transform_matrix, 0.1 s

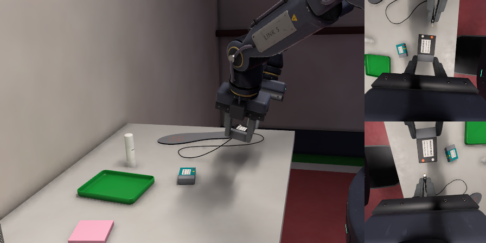R 418 -114 895, 20 32 -93, 98 -1 20, 7. L 427 0 907, 20 -33 -92, -98 1 -21, 41. Camera 197 892 1241, 37 -88 -31, -93 -37 -6
right matrix: -0.055 0.979 0.197 0.418 0.948 -0.011 0.318 -0.114 0.313 0.204 -0.927 0.895; gripper: 0.007
left matrix: -0.076 -0.978 0.195 0.427 -0.942 0.007 -0.335 0.000 0.326 -0.209 -0.922 0.907; gripper: 0.041

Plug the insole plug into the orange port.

right matrix: -0.053 0.979 0.198 0.419 0.947 -0.013 0.320 -0.102 0.316 0.205 -0.927 0.897; gripper: 0.000
left matrix: -0.076 -0.978 0.195 0.427 -0.942 0.007 -0.336 0.000 0.327 -0.209 -0.921 0.907; gripper: 0.031
